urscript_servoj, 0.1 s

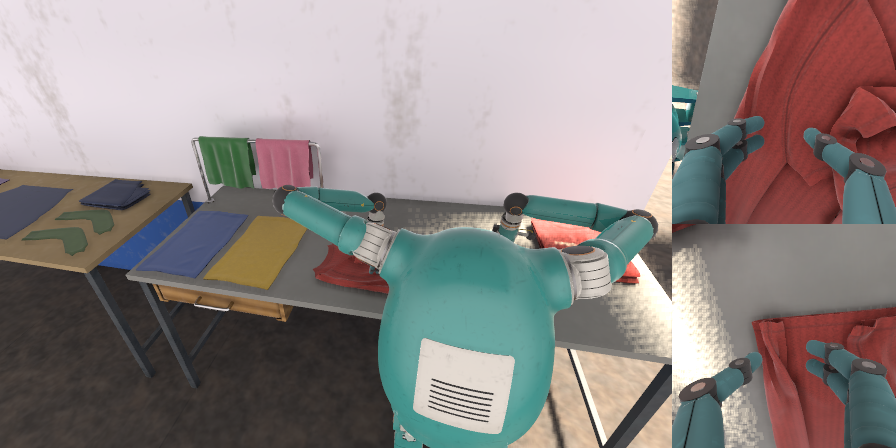R joints 92 62 -65 127 77 -90 -91, 430 -132 868, 17 1 -99, -98 6 -17, 48, tips 0 -33 145, 12 32 147, -12 32 146. L joints 70 96 -56 139 -80 83 86, 280 295 852, -25 -1 -97, 88 42 -23, 43, tips 0 31 145, 12 -30 147, -12 -30 147. Torso joints 414. Base. Camera -667 80 1683, 78 28 -55, 30 -95 -6
servoj([1.6050, 1.0765, -1.1330, 2.2106, 1.3401, -1.5680, -1.5969]) # right
rq_move(158) # right
set_thumb([0.000, -0.033, 0.145]) # right
set_index([0.012, 0.032, 0.147]) # right
set_middle([-0.012, 0.032, 0.146]) # right
servoj([1.2300, 1.6794, -0.9819, 2.4220, -1.3897, 1.4519, 1.4951]) # left
rq_move(168) # left
set_thumb([0.000, 0.031, 0.145]) # left
set_index([0.012, -0.030, 0.147]) # left
set_middle([-0.012, -0.030, 0.147]) # left
set_torso([0.414])
set_base([0.000, 0.000, 0.0000])

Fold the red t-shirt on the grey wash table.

servoj([1.6464, 1.0581, -1.1032, 2.1774, 1.4326, -1.6084, -1.5798]) # right
rq_move(147) # right
set_thumb([0.000, -0.035, 0.145]) # right
set_index([0.012, 0.035, 0.147]) # right
set_middle([-0.012, 0.035, 0.146]) # right
servoj([1.2484, 1.7057, -0.9578, 2.4390, -1.3469, 1.4640, 1.4677]) # left
rq_move(157) # left
set_thumb([0.000, 0.034, 0.145]) # left
set_index([0.012, -0.033, 0.147]) # left
set_middle([-0.012, -0.033, 0.147]) # left
set_base([0.000, 0.000, -0.0001])
